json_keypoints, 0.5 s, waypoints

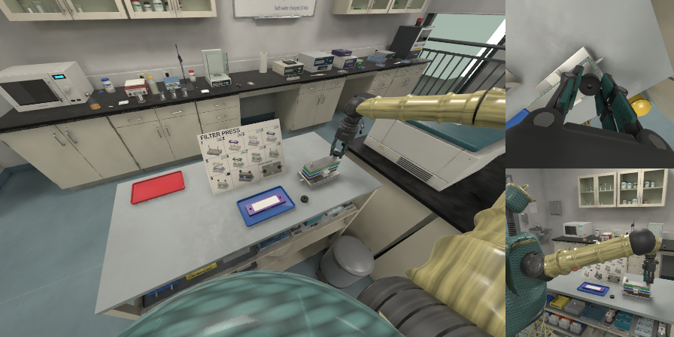R 685 -601 150, 1 0 -100, -68 -73 0, 32. Base. Head -14 44. Camera 130 -21 687, 70 -17 -69, -24 -97 0
{"arm": {"points": [683.7, -600.4, 270.5, 702.4, -581.8, 150.5, 666.7, -619.9, 150.4]}, "base": [0.0, 0.0, 0.000], "head": [-0.241, 0.768]}

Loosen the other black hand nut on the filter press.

{"arm": {"points": [685.5, -599.9, 269.9, 717.7, -605.5, 149.8, 652.2, -594.7, 150.1]}}
